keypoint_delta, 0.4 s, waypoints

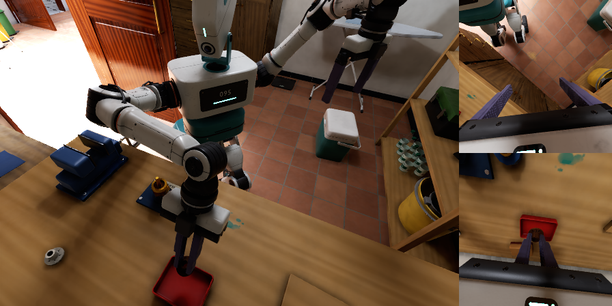R -78 517 144, -18 90 -39, 91 1 -42, 20. L 368 340 588, 0 100 0, 88 0 47, 128. Base. Camera 606, 3 73 68, 100 -4 0

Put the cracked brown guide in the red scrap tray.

R502509496506499496495499501 L500500500 B500500500
